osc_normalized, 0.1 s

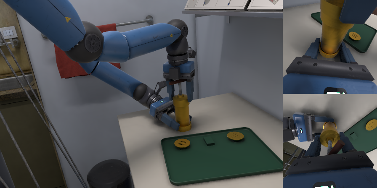R 550 31 922, 0 0 -100, 74 -67 0, 57. L 548 34 823, 47 -81 -34, -86 -50 0, 59. Base. Camera 290 -717 1245, 15 92 -35, 97 -21 -13

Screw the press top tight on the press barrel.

[-0.003, -0.003, 0.000, 0.000, 0.000, 0.005, -0.83, -0.006, -0.001, -0.005, -0.001, 0.004, 0.005, -0.74, 0.000, 0.000, 0.000]
